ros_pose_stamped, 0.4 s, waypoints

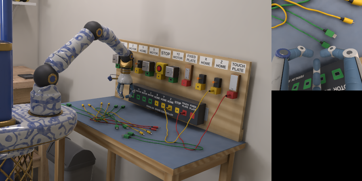R 610 87 72, -1 0 -100, 86 52 0, 17, tips 0 -17 133, 14 8 133, -14 8 133. Base. Camera -687 -1415 582, 66 72 -23, 74 -66 7
pose: {position: {x: 0.6096, y: 0.0871, z: 0.0723}, orientation: {x: -0.492, y: -0.870, z: -0.001, w: 0.003}}
gripper: {position: 0.0173}
thumb: {thumb_x: 0.0000, thumb_y: -0.0168, thumb_z: 0.1326}
index: {index_x: 0.0142, index_y: 0.0084, index_z: 0.1328}
middle: {middle_x: -0.0144, middle_y: 0.0083, middle_z: 0.1330}
base: {forward: 0.0000, left: 0.0000, turn_left: 0.000}

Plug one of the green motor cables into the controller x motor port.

pose: {position: {x: 0.6094, y: 0.0900, z: 0.0723}, orientation: {x: -0.264, y: -0.965, z: 0.001, w: 0.003}}
gripper: {position: 0.0175}
thumb: {thumb_x: 0.0000, thumb_y: -0.0175, thumb_z: 0.1319}
index: {index_x: 0.0157, index_y: 0.0089, index_z: 0.1320}
middle: {middle_x: -0.0143, middle_y: 0.0083, middle_z: 0.1331}
